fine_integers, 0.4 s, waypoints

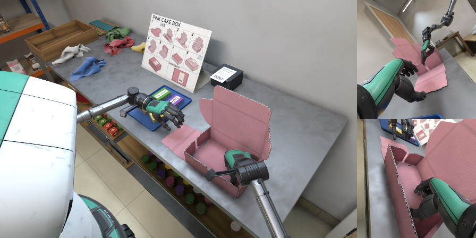R 506 -45 820, 5 6 -100, 67 74 7, 47, tips 15 16 125, 21 78 125, 4 78 125, -12 78 121, -28 80 109. L 514 247 844, 14 -66 -74, -15 72 -67, 62, tips 16 -8 124, 21 -85 125, 4 -85 125, -12 -86 121, -28 -88 109. Base. Camera 136 -258 1510, 45 55 -71, 70 -70 -10
50602,-4536,82010,11274,29025,1081,4707,1503,1579,12473,2119,7778,12535,415,7795,12511,-1242,7827,12141,-2762,8014,10947,51436,24672,84418,-2996,28456,-10970,6181,1550,-845,12437,2116,-8526,12544,400,-8526,12516,-1242,-8579,12146,-2788,-8824,10932,0,0,0

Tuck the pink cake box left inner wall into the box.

50474,-4647,80400,11302,29012,1328,4545,1812,1742,12509,2117,7780,12607,416,7802,12509,-1243,7814,12138,-2704,7997,10920,51625,24681,83670,-3022,28517,-10913,6224,1543,-818,12437,2114,-8542,12544,402,-8509,12518,-1237,-8535,12141,-2785,-8821,10934,-12,2,1
